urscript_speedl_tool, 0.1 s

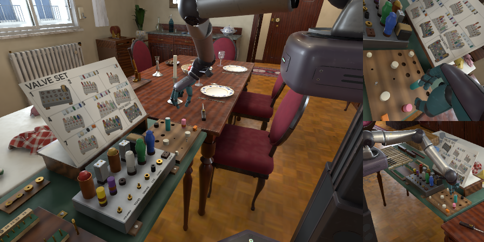R 10 400 874, 0 100 -1, -96 0 -28, 27, tips 15 26 124, 23 68 125, 6 67 125, -10 40 66, -21 39 59. Base. Camera 558, 1 49 87, 100 -2 0

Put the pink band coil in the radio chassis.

speedl(in_tool([-0.034, -0.021, 0.157, 0.00, 0.00, 0.00]), a=5)
rq_move(183)
set_thumb([0.000, 0.000, 0.000])
set_index([0.000, 0.000, 0.000])
set_middle([0.000, 0.000, 0.000])
set_ring([0.000, 0.000, 0.000])
set_little([0.000, 0.000, 0.000])
set_base([0.000, 0.000, 0.00])
